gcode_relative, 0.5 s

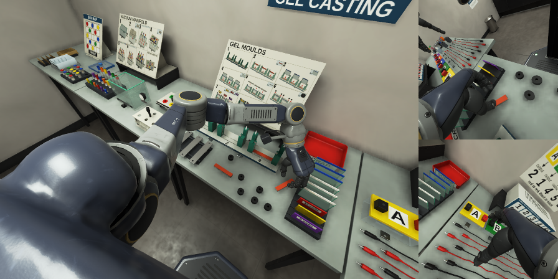R 453 -360 203, 0 0 -100, 100 0 0, 96, tips 15 -12 123, 21 106 124, 4 106 125, -13 107 122, -28 104 102. L 490 -4 81, -1 1 -100, 45 89 1, 24, tips 15 -27 124, 24 -66 125, 7 -66 125, -10 -40 66, -21 -39 59. Base. Head 37 49. Camera 96 46 617, 52 40 -75, 60 -80 0

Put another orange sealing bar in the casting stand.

T2 G91 G1 X5.2 Y0.1 Z-18.1 A0.0 B0.0 C0.0 S24.4
